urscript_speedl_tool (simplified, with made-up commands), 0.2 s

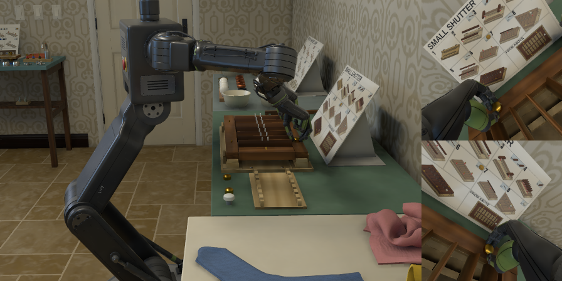R 282 523 1684, 2 100 -1, 100 -2 -9, 14, tips 8 32 123, 24 61 124, 7 61 125, -10 42 56, -22 41 51. L 284 521 1946, 1 100 0, -100 1 9, 12, tips 15 -32 123, 24 -64 126, 5 -54 123, -10 -41 57, -22 -42 52. Base. Camera 588, -1 30 95, 100 2 0

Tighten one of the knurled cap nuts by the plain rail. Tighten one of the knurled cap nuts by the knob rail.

right: speedl(in_tool([0.000, 0.000, -0.003, 0.00, 0.00, -0.19]), a=5)
right: rq_move(252)
right: set_thumb([-0.069, -0.116, 0.040])
right: set_index([0.009, 0.046, 0.012])
right: set_middle([0.001, 0.060, 0.027])
right: set_ring([0.006, -0.001, 0.001])
right: set_little([0.000, 0.000, 0.000])
left: speedl(in_tool([0.005, 0.002, -0.005, -0.01, -0.02, -0.19]), a=5)
left: rq_move(255)
left: set_thumb([0.000, 0.110, 0.035])
left: set_index([0.015, -0.097, 0.034])
left: set_middle([-0.002, 0.000, -0.007])
left: set_ring([0.007, 0.006, 0.001])
left: set_little([0.000, 0.000, 0.000])
set_base([0.000, 0.000, 0.00])
